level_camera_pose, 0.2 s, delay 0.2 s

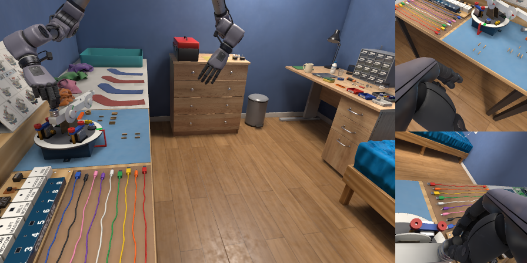R -505 344 825, 3 100 0, 78 -3 -62, 12, tips 16 29 125, 21 58 125, 5 55 125, -12 43 56, -28 40 51. L 58 300 1216, -36 81 47, 40 -32 86, 96, tips 15 12 123, 26 -105 124, 5 -106 125, -16 -106 122, -40 -102 103. Base. Camera 568, 2 46 89, 100 -5 0
R374586456503600500578497438012t500500500i500500500m500500500r500500500l500500500 L514575554464581547540468586096t500500500i500500500m500500500r500500500l500500500 B500500500

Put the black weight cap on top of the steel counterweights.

R373587457503600500578497438000t500515496i499493498m500494498l500499500
